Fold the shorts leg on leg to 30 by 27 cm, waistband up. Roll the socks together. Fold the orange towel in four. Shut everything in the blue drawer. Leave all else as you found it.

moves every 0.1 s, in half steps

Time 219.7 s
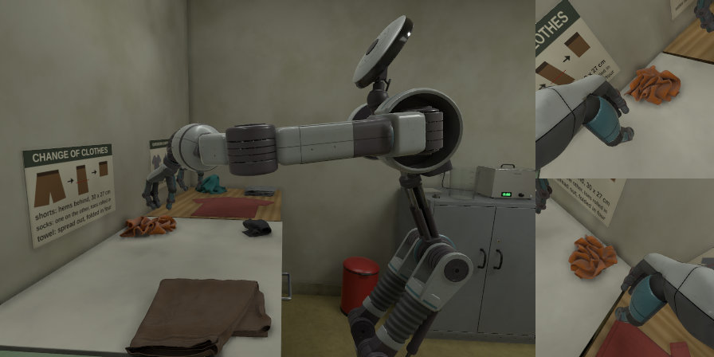C509 R412571610509600501402509485040t521528653i530588655m506588654e538526655 L405572525504600498594496467034t521469653i530416655m506414654e493510423

L443520506508504521500t500494499i500505499m500503499e500520508
L442524509509504522500t500505502i500496501m500499501e499522511
L438526510509504524500t500503501e500528513
L438532508509504524500e501538516
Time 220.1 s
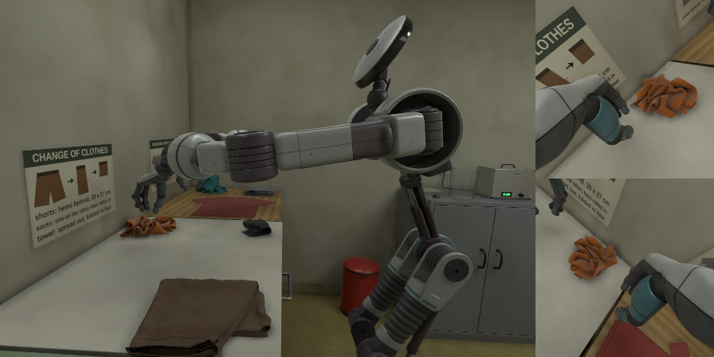C509 R412571610509600501402509485040t521528653i530588655m506588654e538526655 L392575527490599504593511465028t522466653i530418654m506416654e493515425

L436534509510504526500e501540518
L438534510510504526500t500501500
L441540511509504522500
L441540513508502521500
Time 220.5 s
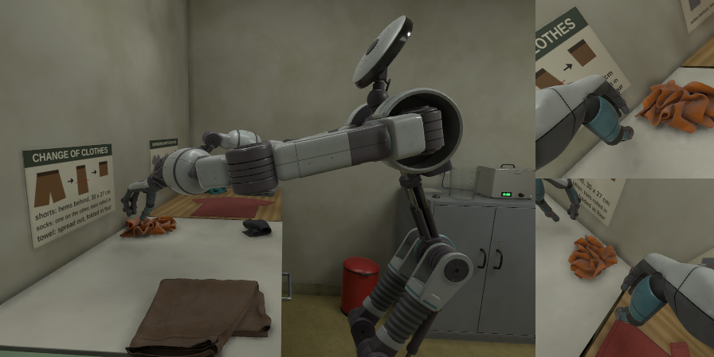C509 R412571610509600501402509485040t521528653i530588655m506588654e538526655 L377583529473596511588529463032t521468653i530416655m506415655e493523430

L446542514508502519500
L450546513507502517500
L453544512506500515500
L458544513506500513500
